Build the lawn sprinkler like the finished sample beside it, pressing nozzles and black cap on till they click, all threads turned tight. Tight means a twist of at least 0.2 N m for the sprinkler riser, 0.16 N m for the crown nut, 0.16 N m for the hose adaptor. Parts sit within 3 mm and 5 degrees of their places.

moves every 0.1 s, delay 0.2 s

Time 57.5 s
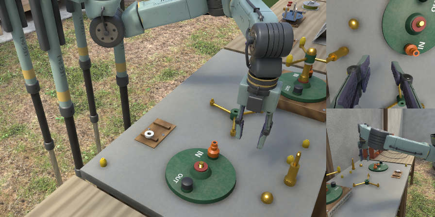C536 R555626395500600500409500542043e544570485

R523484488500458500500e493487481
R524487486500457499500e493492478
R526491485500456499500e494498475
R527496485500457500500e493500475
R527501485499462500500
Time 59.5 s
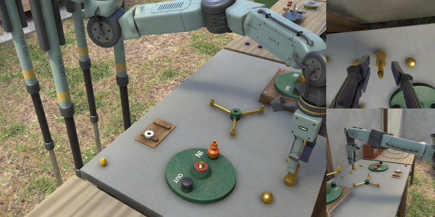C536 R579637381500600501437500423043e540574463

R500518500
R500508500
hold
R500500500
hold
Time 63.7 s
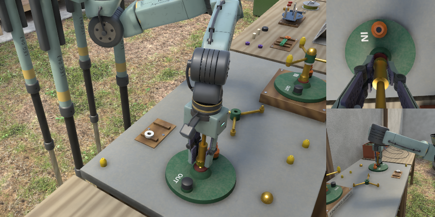C536 R524638387500600500579500439025e542567475

R500504500500522500500e501504499
R500504500500543500500e502507500
R500504500500552500500e504513500
R500504500500554500500e504514500
R500503500500553500500e503512499
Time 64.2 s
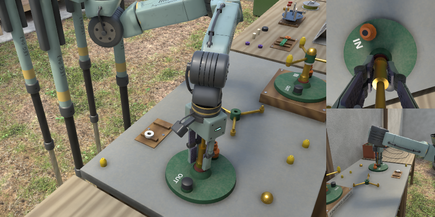C536 R524639387500600500547500412025e542569475

R500503500500553500500
R500503500500554500500e503512500
R501503500500555500500
R501503499500554499500e502510499
R501503499500553499500
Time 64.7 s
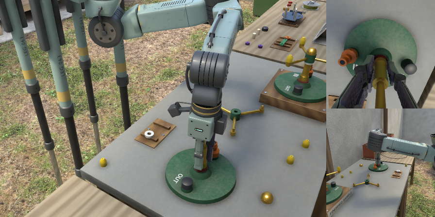C536 R524639387500600500451500413025e544575475

R501503499500553500500e502509500
R501503499500553500500
R501503499500554499500e501508498
R501503499500553499500
R501503499500554500500e501508499
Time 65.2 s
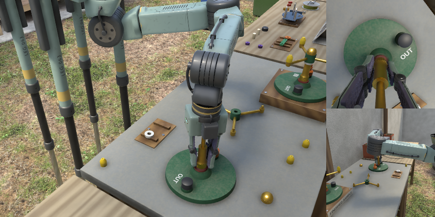C536 R524639387500600500400500494025e545581475

R500503499500554500500
R500503499499553499500e501507500
R500503499499553500500
R500503499500554500500e500504498
R500503498500555500500
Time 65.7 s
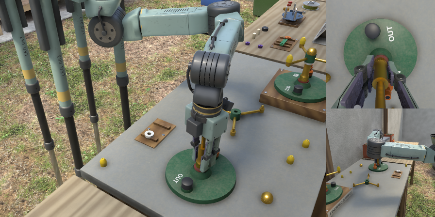C536 R525639387500600500441500581025e546584475

R500503499500554500500e501507500
R500502499499553500500
R500502499500553500500e500504499
R499502499500554500500
R499502499500554500500e500504499
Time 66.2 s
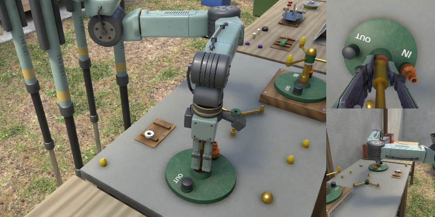C536 R525639387500600500537500593025e546587474

R499502499500555500500
R499502499500555500500e500504499
R499502499500550500500
R500502499500532500500
R500502500500512500500
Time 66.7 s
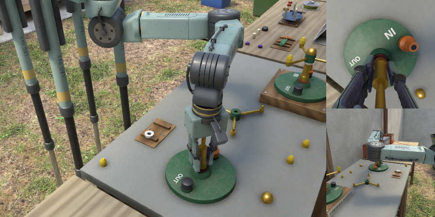C536 R525639387500600500598500520025e546589474

hold
hold
R500502500500500500510
hold
hold
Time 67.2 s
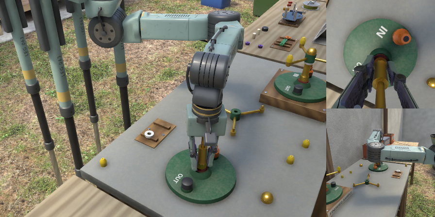C536 R525639387500600500600500501025e546590474

R500500500
R500500500500496500500
R500500500500477500500e500498500
R500500500500456500500e500495501
R500500500500447500500
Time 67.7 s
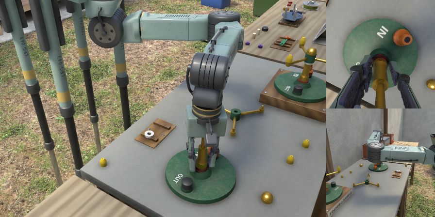C536 R525640387500600500600500508035e546591474

R501500500500446500500e500495502
R501500501500446500500
R500499501500444500500e500495502
R500499500499444500500
R500500500500444500500e500493503
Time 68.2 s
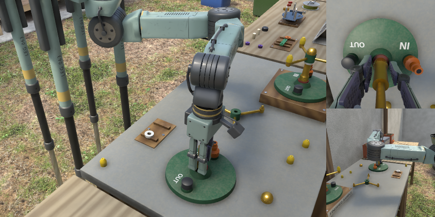C536 R525640387500600500548500588035e546588474

R500500501500445500500
R500500501500445500500e499492500
R499500500500444501500
R499499500500445500500e499493500
R499500500500445500500
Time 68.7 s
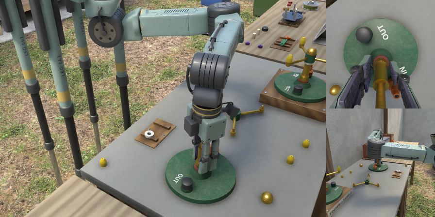C536 R525640387500600500447500585035e546585475

R499500500500445500500e499493500
R500500500500445500500
R500499500500445500500e499491502
R499500500499445500500
R499500500500444500500e498490500
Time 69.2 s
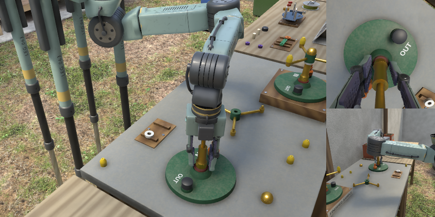C536 R524640387500600500400500497035e545581475

R500500499500446501500
R500499499500446500500e498490500
R500500500500446500500
R500499500500446500500e497488500
R500500499500444500500
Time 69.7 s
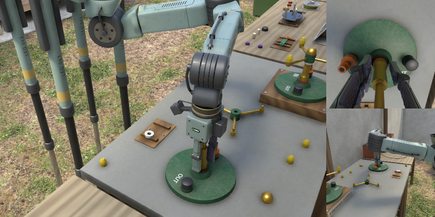C536 R524639387500600500453500412035e544576475

R500500499500447500500e497489500
R500500500499468500500
hold
hold
R500500500
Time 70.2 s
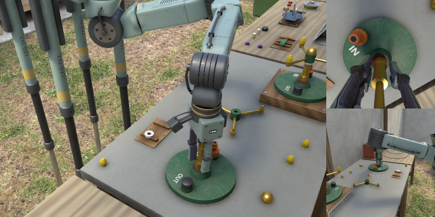C536 R524639387500600500532499405035e543571475

R500500500501500500464
hold
R500500500500500500500
hold
hold
hold
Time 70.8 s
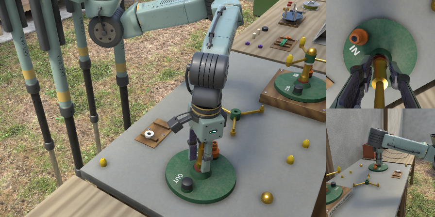C536 R524639387500600500532500405035e543571475

hold
hold
hold
hold
R500500499500504500500
